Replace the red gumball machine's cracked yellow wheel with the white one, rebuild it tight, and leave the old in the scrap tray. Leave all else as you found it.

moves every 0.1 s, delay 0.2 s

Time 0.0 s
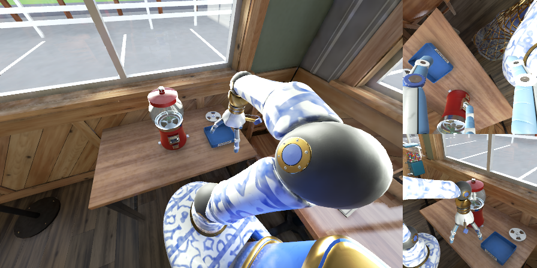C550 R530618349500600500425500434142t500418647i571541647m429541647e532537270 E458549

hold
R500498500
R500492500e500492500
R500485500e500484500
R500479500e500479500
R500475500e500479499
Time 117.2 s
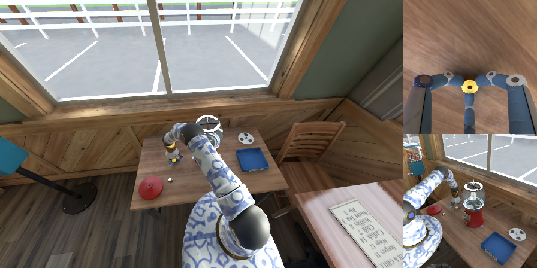C549 R448720378500600500403500475024t500480631i517510631m482510632e488600336 E493549

R500503500
R500503500
R500499500
hold
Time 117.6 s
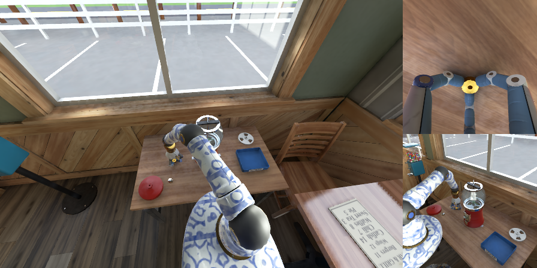C549 R447721379500600500403500475024t500480631i517510631m482510631e487601337 E493549

R500500500
hold
hold
hold
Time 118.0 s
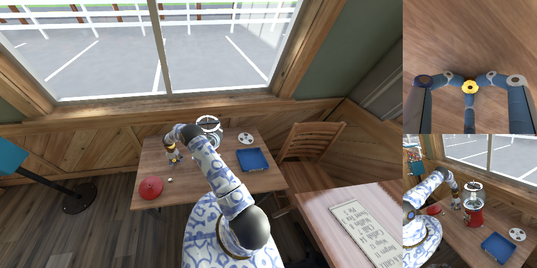C549 R447721379500600500403500475024t500480631i517510631m482510631e487601337 E493549

R501499500t500501499i497499498m503498498
Rt500501500i499500500m501500500
R500499500t500499500i501500500m499500500
Rt500498500i501501500m499501500
Rt500498500i502501500m498501500
R500498500t500497500i502501500m498502500
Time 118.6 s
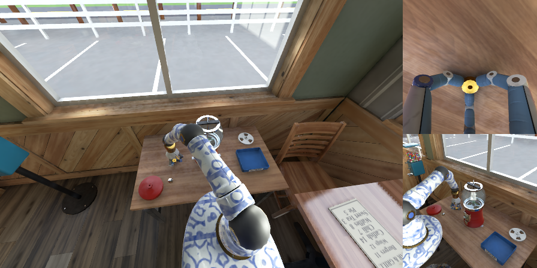C549 R448721379500600500403500475026t500479631i518510632m481510632e487601337 E493549

R500491500t500492500i507504500m493504500
R500482500t500492501i507504501
R501469499500503500500m495503501
R501456500499506500500
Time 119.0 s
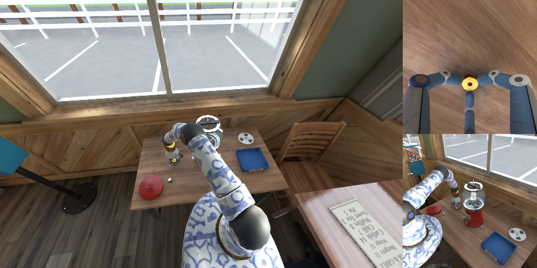C549 R447719379500600500403500475033t500475631i521512632m478512632e488600336 E493549

R502448500499508500500
R504446501500510500500m499501500
R505446501500512499500
R506445501499514499500
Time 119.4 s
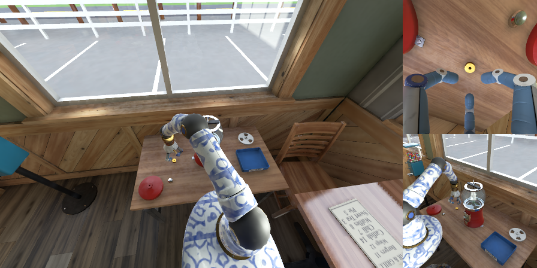C549 R448699379499600501401499484045t500469632i526515632m474515633e490586333 E493549

R508445502499516500500
R511447502499516500500
R514448503499517499500
R517450504499519499500
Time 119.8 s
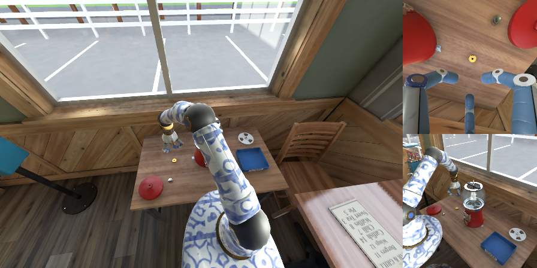C549 R451678379499600501400499503045t500469632i526515632m473515633e495571327 E493549

R521454505499519500500
R524459505499519500500
R526463505500519499500
R528466505500519499500
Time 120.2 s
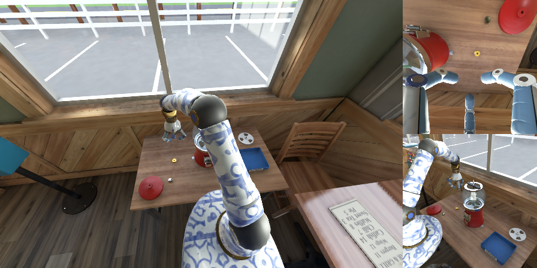C549 R459654381499600500406499534045t500469632i526515632m473515633e501559320 E493549

R529468506499518500500
R529468506499518500500
R529467506500519499500
R528467506500519499500
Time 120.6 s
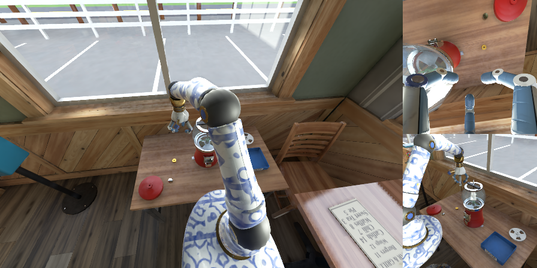C549 R472639383499600500419499559045t500469632i526515632m473515633e507552315 E493549

R529467506499519500500
R530467507499518500500
R531465507500519500500
R532466506500519499500
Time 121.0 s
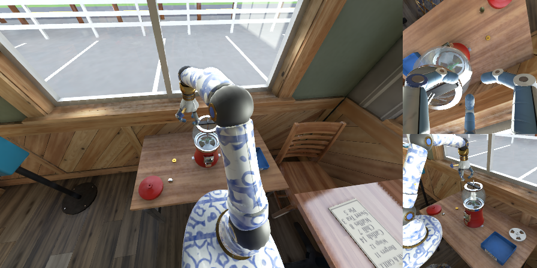C549 R485624385499600500440500580045t500469632i526515632m473515633e513548311 E493549

R533470506500518499500
R532478507500516500500
R527493505499512500500
R520508504499509500500
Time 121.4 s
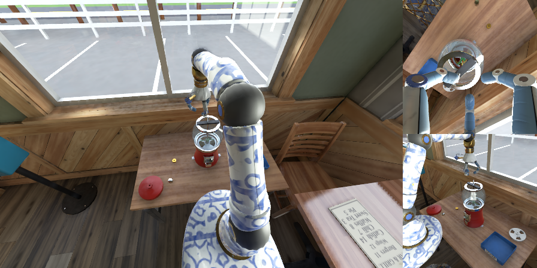C549 R499610388500600501464499593045t500469632i526515632m473515633e517545309 E493549

R512524503500508499500
R508533501500507499500
R504529500500505500500
R501520500
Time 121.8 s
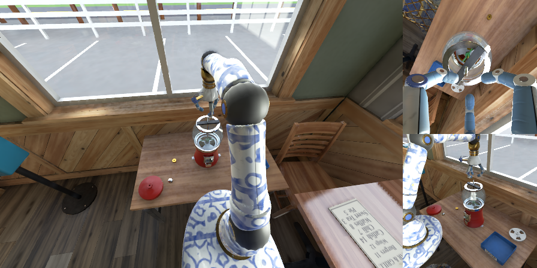C549 R506616389500600500478500598045t500469632i526515632m473515633e519545310 E493549

R500510500
R500503500
R500500500
hold
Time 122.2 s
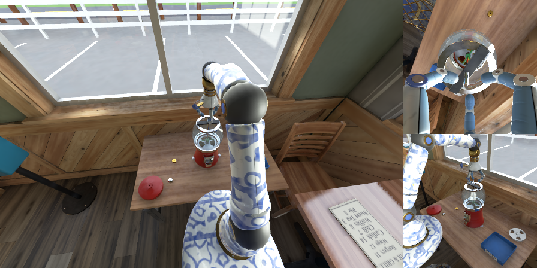C549 R507624390500600500481500598045t500469632i526515632m473515633e519546311 E493549

R500500500
R500505500500501500500
R500510500500502499500
R500514500500503499500
R500516499500503500500
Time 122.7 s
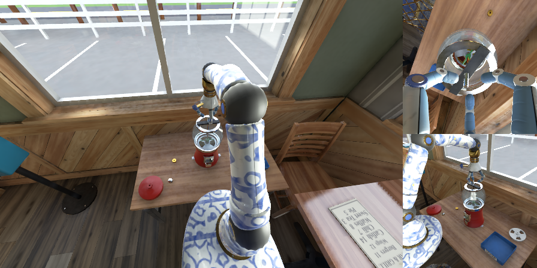C549 R507625390500600500482500598045t500469632i526515632m473515633e519546311 E493549

R500514499501503500500
R500510500501502500500
R500505500
hold
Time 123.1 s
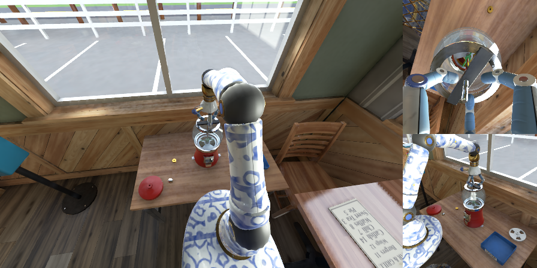C549 R507632389501600500486500599045t500469632i526515632m473515633e518547312 E493549

hold
hold
Rt500504500i495497500m505497500
Rt500510500i490495500m510495500
Rt500510500i490494500m511494500
